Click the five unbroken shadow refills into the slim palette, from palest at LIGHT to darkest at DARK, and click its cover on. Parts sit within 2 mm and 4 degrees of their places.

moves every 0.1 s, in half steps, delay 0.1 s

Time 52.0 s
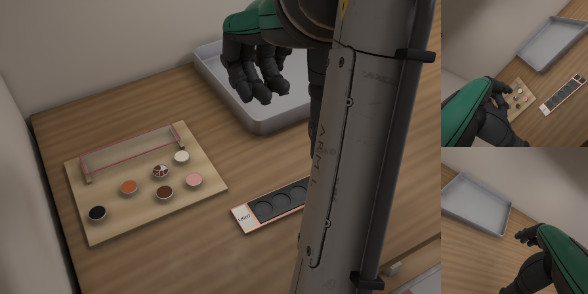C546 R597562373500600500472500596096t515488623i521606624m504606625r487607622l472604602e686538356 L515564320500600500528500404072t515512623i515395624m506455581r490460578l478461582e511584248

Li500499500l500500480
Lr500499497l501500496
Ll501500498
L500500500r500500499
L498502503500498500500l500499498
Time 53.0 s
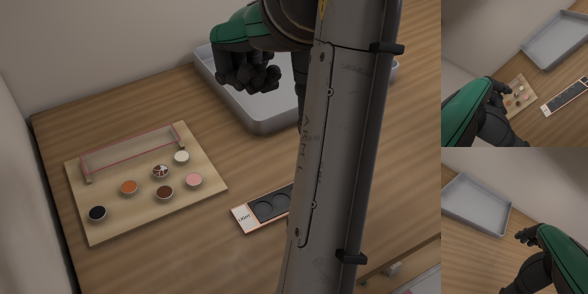C546 R597562373500600500472500596096t515488623i521606624m504606625r487607622l472604602e686538356 L511569326504600498542496409071t515512623i515395624m506456575r490460566l479461560e511584250

L474542548498466496500e492504521
L474546548497462498500e496502519
L472548547498462499500e497498518
L472550544499462502500
L472548541499464504500
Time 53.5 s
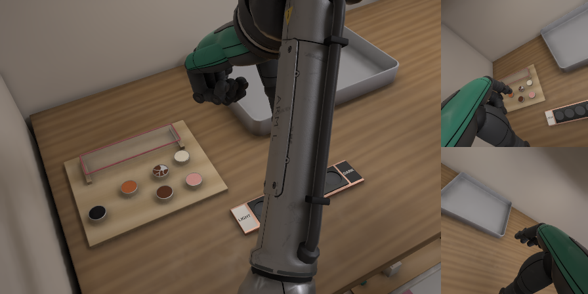C546 R597562373499600500472500596096t515488623i521606624m504606625r487607622l472604602e686538356 L504582339508600498569493428071t515512623i515395624m506456575r490460566l479461560e509584256

L472544537500466507500
L474540531501470508500e496496512
L479532524503474510500e499498512
L482526517501480508500e500498510
L486522512501484506500e498502509
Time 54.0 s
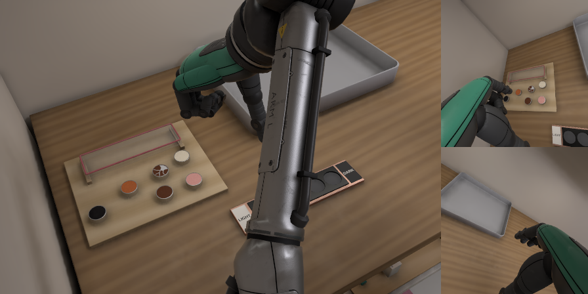C546 R597562373500600500472500596096t515488623i521606624m504606625r487607622l472604602e687538356 L498592346502600499585498448071t515512623i515395624m506456575r490460566l479461560e508584260

L490512510502490504500e499500504
L496506505500496503500e500500503
Le500500500
L501498498e500500500
Le500500500
